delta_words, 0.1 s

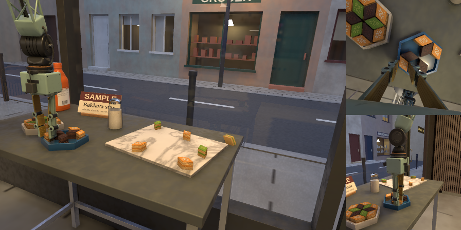R -496 365 922, 0 100 0, 96 0 -27, 38. Base. Camera 420, 1 28 96, 100 -5 0

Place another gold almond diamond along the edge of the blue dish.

R right 0 close 1 B500500500
